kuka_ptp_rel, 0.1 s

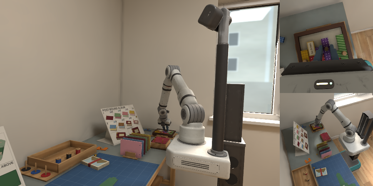R joints 54 44 110 -82 20 -59, 337 -518 856, -6 -50 -87, -99 14 -1, 22. Torso joints 534. Camera -40 1089 1277, 37 -93 -6, -93 -37 3

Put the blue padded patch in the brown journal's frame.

PTP_REL {A1 -0.09, A2 -0.97, A3 -0.33, A4 3.04, A5 -0.11, A6 -4.10}
